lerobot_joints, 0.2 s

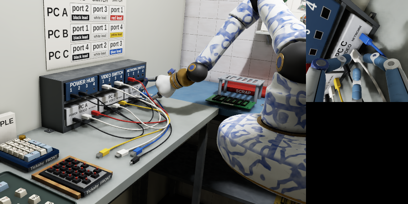R joints 59 56 42 123 -11 -37 142, 615 -129 46, 86 4 -51, -51 -3 -86, 28, tips 0 -22 147, 19 11 147, -19 11 147. Torso joints 510. Base. Camera -35 862 383, 50 -82 -29, -84 -54 6
{"j1.pos": 59.0, "j2.pos": 56.1, "j3.pos": 42.3, "j4.pos": 123.0, "j5.pos": -11.5, "j6.pos": -36.6, "j7.pos": 142.5, "grip.pos": 20, "thumb_x.pos": 0.0, "thumb_y.pos": -22.2, "thumb_z.pos": 146.6, "index_x.pos": 19.0, "index_y.pos": 11.0, "index_z.pos": 146.7, "middle_x.pos": -19.2, "middle_y.pos": 10.7, "middle_z.pos": 146.8, "t1.pos": 510.1, "forward.pos": 0.0, "left.pos": 0.0, "turn_left.pos": 0.0}

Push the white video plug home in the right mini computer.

{"j1.pos": 58.6, "j2.pos": 57.9, "j3.pos": 41.6, "j4.pos": 122.2, "j5.pos": -12.1, "j6.pos": -37.4, "j7.pos": 141.9, "grip.pos": 20, "thumb_x.pos": 0.0, "thumb_y.pos": -22.4, "thumb_z.pos": 146.6, "index_x.pos": 19.3, "index_y.pos": 11.2, "index_z.pos": 146.8, "middle_x.pos": -18.8, "middle_y.pos": 11.0, "middle_z.pos": 146.9, "t1.pos": 510.1, "forward.pos": 0.0, "left.pos": 0.0, "turn_left.pos": 0.0}
